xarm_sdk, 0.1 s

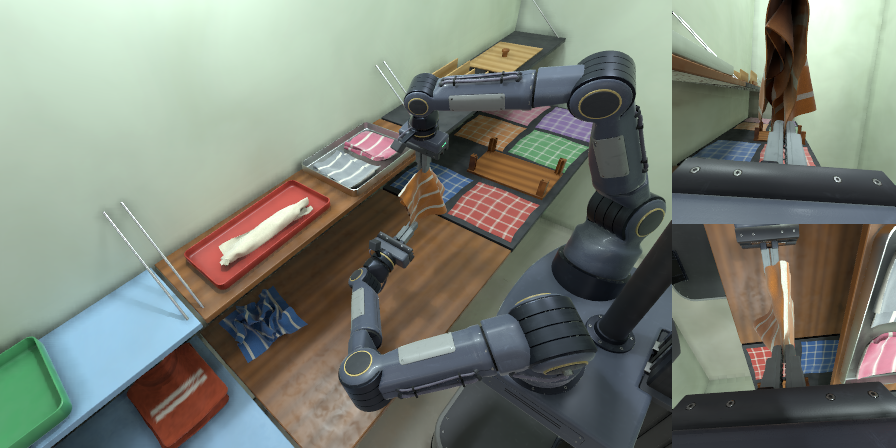R 488 -43 433, 7 -22 -97, 100 2 7, 3. L 484 -2 252, 1 -97 24, -100 -1 0, 2. Base. Camera 50 659 1013, 55 -48 -69, -72 -69 -10
right.set_servo_cartesian([488.1, -42.9, 433.1, 176.0, 12.8, 90.3])
right.set_gripper_position(26)
left.set_servo_cartesian([484.1, -2.1, 251.8, 1.0, -75.9, 89.4])
left.set_gripper_position(15)
base.move(0.0, 0.0, 0.0)

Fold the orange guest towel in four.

right.set_servo_cartesian([487.8, -43.1, 432.9, 176.1, 12.6, 90.4])
right.set_gripper_position(6)
left.set_servo_cartesian([483.9, 1.8, 253.8, 0.6, -77.7, 89.7])
left.set_gripper_position(0)
base.move(0.0, 0.2, 0.0)
